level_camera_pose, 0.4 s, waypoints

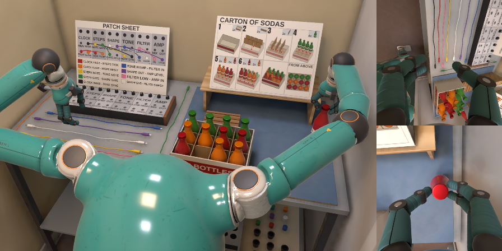R 505 785 1059, 6 96 26, 97 0 -24, 28, tips 0 -22 145, 12 22 147, -12 22 147. L -379 678 910, 9 96 27, 27 -28 92, 49, tips 0 34 145, 12 -32 147, -12 -33 146. Base. Camera 955, -1 63 78, 100 2 0
R626696515506596526597500476028t500500500i500500500m500500500 L405669478509596527527472592049t500500500i500500500m500500500 B500500500

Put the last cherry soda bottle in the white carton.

R626698515506597525597500477000t500532485i500473490m500473490 L405669477508596528526471592050t500499500
